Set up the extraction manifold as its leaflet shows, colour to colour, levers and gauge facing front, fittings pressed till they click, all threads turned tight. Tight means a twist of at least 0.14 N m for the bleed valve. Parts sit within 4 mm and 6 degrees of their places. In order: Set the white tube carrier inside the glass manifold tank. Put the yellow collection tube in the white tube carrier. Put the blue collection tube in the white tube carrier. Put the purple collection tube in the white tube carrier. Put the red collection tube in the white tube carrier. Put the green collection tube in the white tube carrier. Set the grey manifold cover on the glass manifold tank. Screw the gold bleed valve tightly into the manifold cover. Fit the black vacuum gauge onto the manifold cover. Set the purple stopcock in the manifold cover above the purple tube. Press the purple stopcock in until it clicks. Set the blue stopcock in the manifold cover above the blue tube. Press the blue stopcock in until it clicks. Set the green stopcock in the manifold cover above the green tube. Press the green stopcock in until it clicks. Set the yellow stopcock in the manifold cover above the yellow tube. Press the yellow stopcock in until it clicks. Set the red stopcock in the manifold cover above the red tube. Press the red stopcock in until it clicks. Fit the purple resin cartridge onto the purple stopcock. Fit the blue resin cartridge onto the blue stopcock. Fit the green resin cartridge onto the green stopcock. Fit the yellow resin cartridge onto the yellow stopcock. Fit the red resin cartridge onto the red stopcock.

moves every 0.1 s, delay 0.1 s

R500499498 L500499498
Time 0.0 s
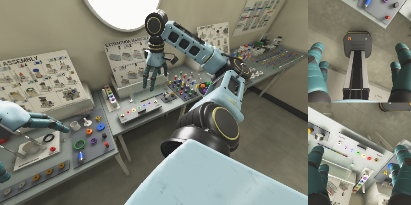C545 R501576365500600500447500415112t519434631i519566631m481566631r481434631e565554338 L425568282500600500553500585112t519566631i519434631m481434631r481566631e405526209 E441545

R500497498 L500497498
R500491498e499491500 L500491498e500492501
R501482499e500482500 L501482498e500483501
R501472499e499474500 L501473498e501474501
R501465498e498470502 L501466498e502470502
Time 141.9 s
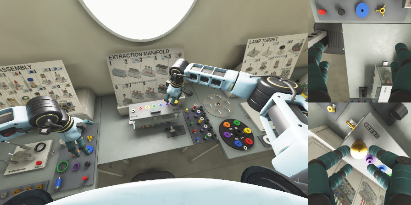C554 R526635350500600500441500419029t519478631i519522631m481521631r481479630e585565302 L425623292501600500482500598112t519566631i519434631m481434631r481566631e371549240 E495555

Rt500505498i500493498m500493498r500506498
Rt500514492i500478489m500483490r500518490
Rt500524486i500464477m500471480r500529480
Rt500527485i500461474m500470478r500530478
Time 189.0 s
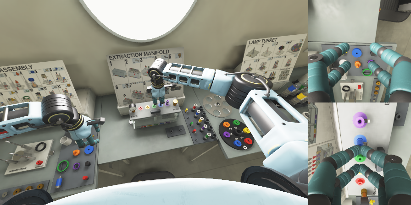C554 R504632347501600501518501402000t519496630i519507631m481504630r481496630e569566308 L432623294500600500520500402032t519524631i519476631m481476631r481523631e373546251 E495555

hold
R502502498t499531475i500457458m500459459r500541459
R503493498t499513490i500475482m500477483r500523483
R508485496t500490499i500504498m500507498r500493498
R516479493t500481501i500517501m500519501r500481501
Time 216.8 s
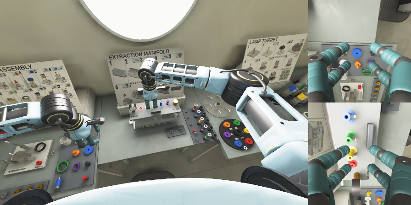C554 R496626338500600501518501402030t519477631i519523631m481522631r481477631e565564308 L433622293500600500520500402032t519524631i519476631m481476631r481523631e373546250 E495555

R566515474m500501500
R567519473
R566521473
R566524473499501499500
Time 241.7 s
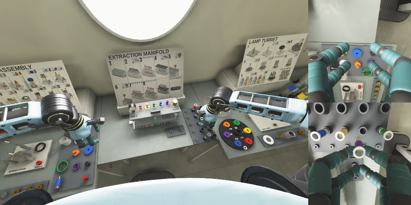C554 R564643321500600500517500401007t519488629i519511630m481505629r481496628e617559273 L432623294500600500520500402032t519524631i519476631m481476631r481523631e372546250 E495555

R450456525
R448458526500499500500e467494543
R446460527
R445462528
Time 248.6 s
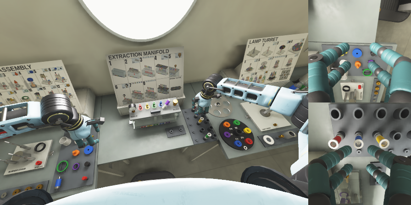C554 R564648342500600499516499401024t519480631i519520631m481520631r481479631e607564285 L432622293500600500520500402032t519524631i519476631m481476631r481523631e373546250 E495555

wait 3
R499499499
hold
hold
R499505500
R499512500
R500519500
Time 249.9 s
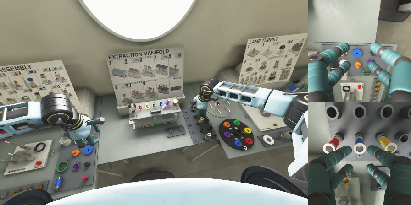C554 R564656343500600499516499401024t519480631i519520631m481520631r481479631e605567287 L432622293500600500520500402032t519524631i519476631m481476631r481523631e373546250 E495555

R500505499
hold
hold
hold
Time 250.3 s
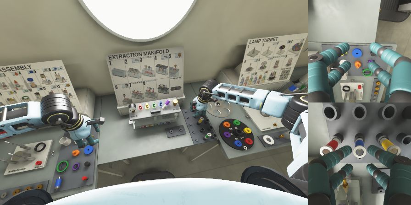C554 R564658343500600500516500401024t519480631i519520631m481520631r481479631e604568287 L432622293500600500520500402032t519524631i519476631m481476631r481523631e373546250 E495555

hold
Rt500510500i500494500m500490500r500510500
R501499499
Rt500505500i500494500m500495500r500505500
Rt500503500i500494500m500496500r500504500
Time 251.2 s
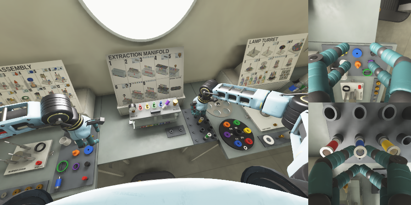C554 R564658343500600500516500401008t519489630i519513631m481505628r481494628e604568287 L432622293500600500520500402032t519524631i519476631m481476631r481523631e373546250 E495555

Rt500520489i500469482m500477485r500523485
Rt500520489i500468480m500476484r500524484
Rt500521488i500466478m500475482r500526482
hold
hold
Rm500474482
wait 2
R500490499
R499481499
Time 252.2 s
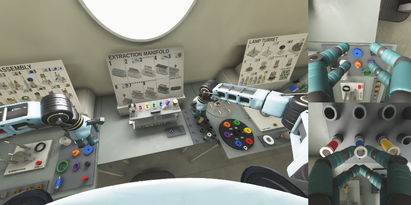C554 R564658343500600500516500401008t519490630i519513631m481505628r481495628e604568287 L432622293500600500520500402032t519524631i519476631m481476631r481523631e373546250 E495555

R495470499
R489462499
R478453500
R468445501500499500500
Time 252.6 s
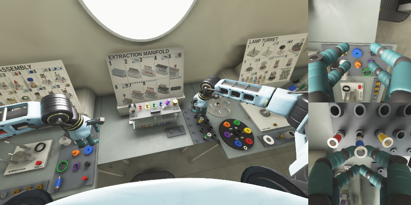C554 R562648343500600500516500401008t519490630i519513631m481505628r481495628e606565286 L432622293500600500520500402032t519524631i519476631m481476631r481523631e373546250 E495555

R460441501
R455439501e486482518
R453439501e482480521
R452439501e476481524
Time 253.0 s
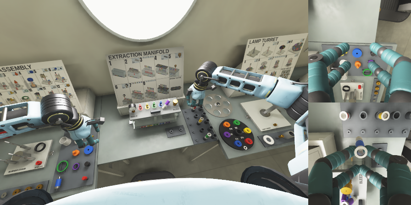C554 R550631343500600500517500401008t519490630i519513631m481505628r481495628e604561290 L432622293500600500520500402032t519524631i519476631m481476631r481523631e373546250 E495555

R450440501
R449442501
R446444501
R444447501
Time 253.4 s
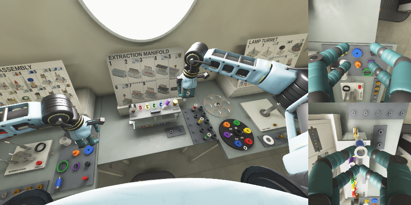C554 R534612344500600500517500401008t519490630i519513631m481505628r481495628e597555297 L432623293500600500520500402032t519524631i519476631m481476631r481523631e373546250 E495555

R443452501500499500500
R442460501
R447475500
R454491500
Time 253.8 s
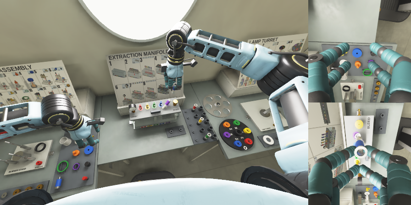C554 R517598345501600500518500402008t519490630i519513631m481505628r481495628e584550305 L432623293500600500520500402032t519524631i519476631m481476631r481523631e373546250 E495555

R465512500
R475529500
R486542500
R493548499
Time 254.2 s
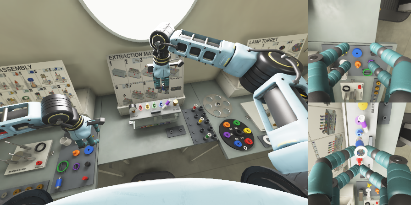C554 R505602346501600500518499402008t519490630i519513631m481505628r481495628e573550308 L433623293500600500520500402032t519524631i519476631m481476631r481523631e373546250 E495555

R498541499t500521489i500465477
R500530498
R501517498
hold
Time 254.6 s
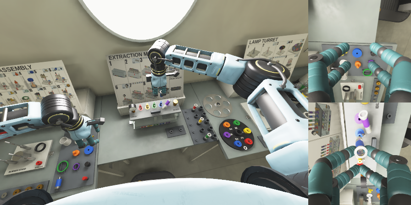C554 R504614346501600500518500402008t519490630i519513631m481505628r481495628e571556308 L432623293500600500520500402032t519524631i519476631m481476631r481523631e373546250 E495555

hold
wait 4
R502499499
hold
hold
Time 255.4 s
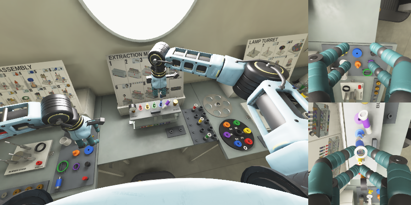C554 R504615346500600500518500402008t519490630i519513631m481505628r481495628e571557308 L432623293500600500520500402032t519524631i519476631m481476631r481523631e373546250 E495555

hold
R501503500497500500500
R501506501495500499500
R501508501
R500507500
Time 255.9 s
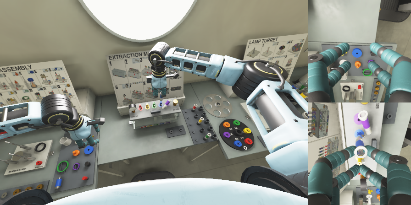C554 R504616346501600498518498402008t519490630i519513631m481505628r481495628e570557308 L432623293500600500520500402032t519524631i519476631m481476631r481523631e373546250 E495555

hold
hold
hold
R501501499
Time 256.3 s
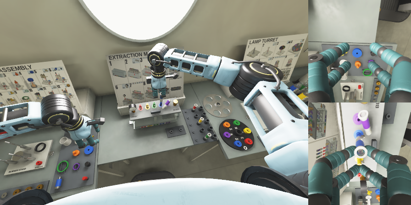C554 R504618346501600495518495402008t519490630i519513631m481505628r481495628e569558308 L432623293500600500520500402032t519524631i519476631m481476631r481523631e373546250 E495555

hold
hold
R501505499
R502510499
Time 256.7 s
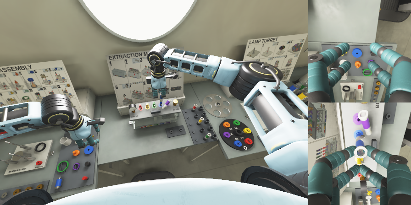C554 R504618346501600495518495402007t519490630i519513631m481505628r481495628e569558308 L432623293500600500520500402032t519524631i519476631m481476631r481523631e373546250 E495555

R502510499
hold
R501504499
R501501500
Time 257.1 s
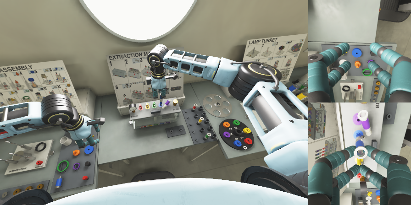C554 R504619347502600496518496402007t519490630i519513631m481505628r481495628e569558309 L432623294500600500520500402032t519524631i519476631m481476631r481523631e373546251 E495555

hold
R502501499
hold
hold
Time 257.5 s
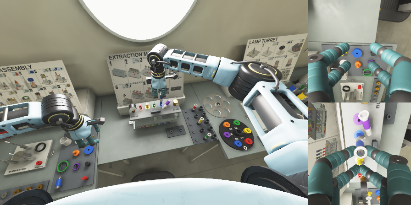C554 R504618346502600496518495402007t519490630i519513631m481505628r481495628e568558309 L432623293500600500520500402032t519524631i519476631m481476631r481523631e373546250 E495555

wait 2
R501504499t500524486i500462471m500470477r500530477
R501506499t500526485i500459468m500468474r500533474
Rt500526484i500459467m500467473r500533473
hold
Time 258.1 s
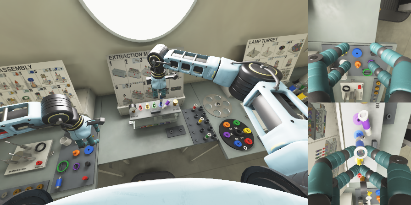C554 R504619346502600496518496402007t519490630i519513630m481505628r481495628e569558309 L432623293500600500520500402032t519524631i519476631m481476631r481523631e373546250 E495555

R501502499
R501499499
hold
R501499499
hold
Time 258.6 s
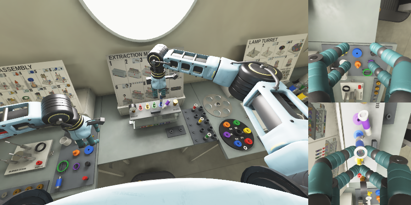C554 R504618346502600496518495402007t519490629i519513630m481504628r481495628e569558309 L432623293500600500520500402032t519524631i519476631m481476631r481523631e373546250 E495555

hold
hold
hold
R501503499
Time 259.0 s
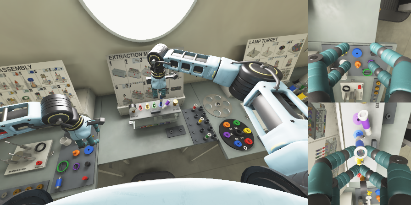C554 R504618346501600496518495402007t519490629i519513630m481504628r481495628e569558308 L432623293500600500520500402032t519524631i519476631m481476631r481523631e373546250 E495555

R501505499500500501500
R502508499
R502510499499500502500
R502510499
hold
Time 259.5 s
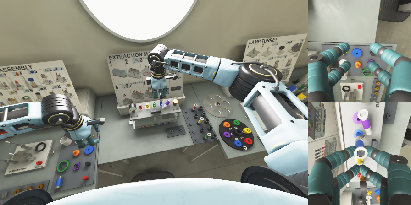C554 R504619346501600496518496402007t519490629i519513630m481504628r481495628e569559309 L432623294500600500520500402032t519524631i519476631m481476631r481523631e373546251 E495555

R502505500t500527483i500459469
R502502500
R502501500
hold
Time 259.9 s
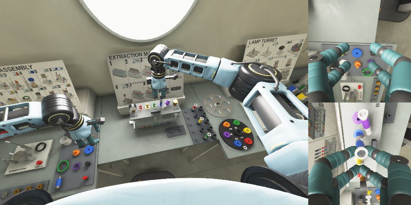C554 R504619347500600495518495402007t518490629i519514630m481504628r481495628e569559309 L432623294500600500520500402032t519524631i519476631m481476631r481523631e373546251 E495555

L501499499
hold
hold
hold
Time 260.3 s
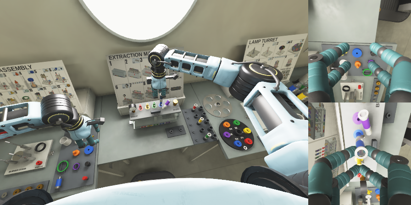C554 R504619346500600495518495402007t518490629i519514630m481504628r481495628e569559309 L432623293500600500520500402032t519524631i519476631m481476631r481523631e373546250 E495555

hold
R501500499500500500500
hold
R501500499
hold
R501500499
hold
Rm500468473r500532473
R501500499m500469473r500531473
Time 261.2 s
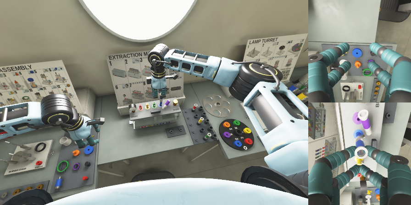C554 R504618346500600495518495402007t518490629i519514630m481504628r481495628e569558308 L432623293500600500520500402032t519524631i519476631m481476631r481523631e373546250 E495555

hold
Rm500470473r500530473
R501500499m500471473r500529473
Rm500472474
Rr500528475
Rt500516492i500474486m500486488r500514488
R501502499t500502499i500497499m500504500r500496500
R502503498t500498500i500502500m500509501r500491501
Rt500496500i500503500m500510502r500489502
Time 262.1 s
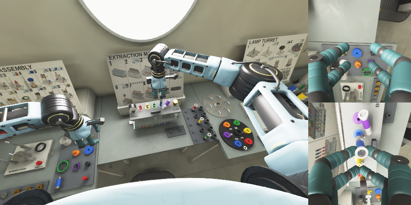C554 R504618346500600495518495402010t518490629i519515631m481507625r481493625e569558308 L432623293500600500520500402032t519524631i519476631m481476631r481523631e373546250 E495555

Rt500490501i500508500m500515503r500486503
R501501499t500474501i500523500m500525504r500475504
Rt500466501i500532500m500535504r500466504
Rt500462501i500537500m500540503r500460503
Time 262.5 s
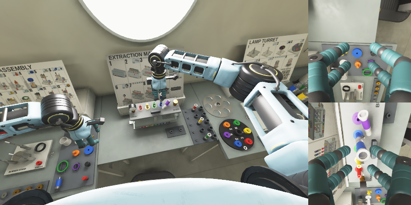C554 R504619346500600495518495402041t518472631i519529631m481526629r481473630e569559308 L432623293500600500520500402032t519524631i519476631m481476631r481523631e373546250 E495555

Rt500472501i500532500m500536501r500464501
Rt500481500r500477499
Ri500510499
Rm500503499
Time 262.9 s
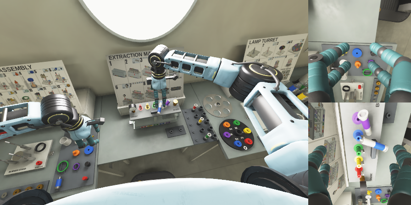C554 R504619346500600495518495402112t518436632i519565632m481566632r481434632e569559308 L432623293500600500520500402032t519524631i519476631m481476631r481523631e373546250 E495555

hold
R501499499
Rr500501500
Rm500499500
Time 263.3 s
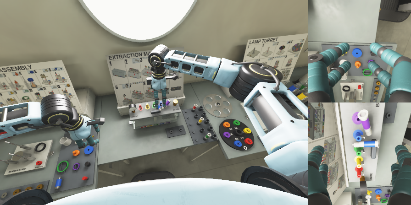C554 R504619346500600495518495402112t518434631i519566631m481567631r481433631e569559308 L432623293500600500520500402032t519524631i519476631m481476631r481523631e373546250 E495555

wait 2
R505499499500497505500t500510500i500489500m500489500r500511500
R509499499500494510500t500512500i500488500m500488500r500512500
R513499499500491514500t500511499i500489499m500489499r500511499
R515499500500490515500t500510499i500490499m500490499r500510499
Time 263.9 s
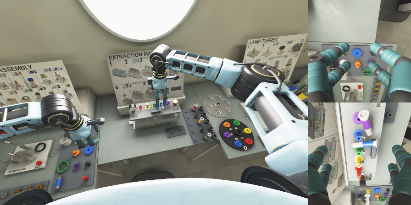C554 R505619346497600495521495402100t518442632i519558632m481558632r481442632e572559308 L432623293500600500520500402032t519524631i519476631m481476631r481523631e373546250 E495555

R517499500500489516500t500511500i500489500m500490500r500511500
R516500500499489516500t500512500i500488500m500488500r500512500
R516500501499488516500t500512500i500488500m500488500r500512500
R516500501498488516500t500512500i500488500m500489500r500511500
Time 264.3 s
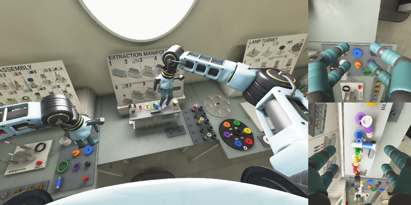C554 R509619346481598493532500405074t518456631i519546631m481547631r481454631e581561304 L432623293500600500520500402032t519524631i519476631m481476631r481523631e373546250 E495555

R516500501497488516500t500512500i500488500m500489500r500512500
R516500501497488516500t500512500i500488500m500488500r500512500
R516501501496488516500t500512500i500488500m500488500r500512500
R517501502496488516500t500505500i500489500m500488500r500512500
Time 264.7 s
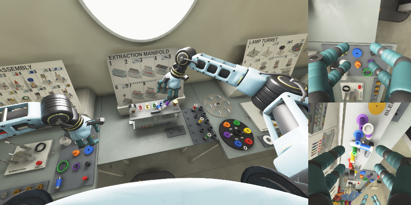C554 R513619346466593487544504410046t518471631i519532631m481533631r481467631e588564301 L432623293500600500520500402032t519524631i519476631m481476631r481523631e373546250 E495555

R516502502496488515500t500505500i500495500m500494500r500506500
R516502502495488515500i500495500m500495500r500505500
R516503502495488515500t500507498i500491497m500491497r500508497
R516503502494488515500t500501500i500499500m500498500r500502500
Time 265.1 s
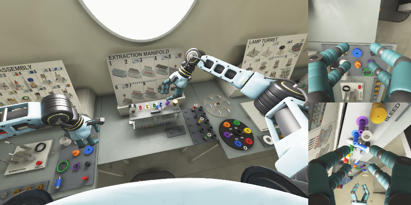C554 R518619347453585478554508416029t518478631i519523631m481523631r481477631e590567298 L432623293500600500520500402032t519524631i519476631m481476631r481523631e373546250 E495555

R515504502494487515500i500500501
R514505502494487514500i500502501m500502501
R510507500494488512500
R507507498495490510500
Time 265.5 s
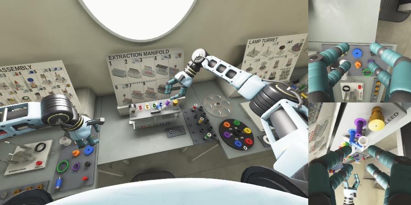C554 R522620348444575465564512424025t518480631i519521631m481521631r481480631e588570299 L432623293500600500520500402032t519524631i519476631m481476631r481523631e373546250 E495555

R503505497
hold
R501501498499499501500
hold
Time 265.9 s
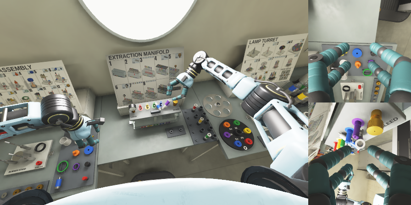C554 R524622347441569458569515429025t518480631i519521631m481521631r481479631e584572300 L432623293500600500520500402032t519524631i519476631m481476631r481523631e373546250 E495555

hold
hold
R497504496501500501500
R494508493502499502500
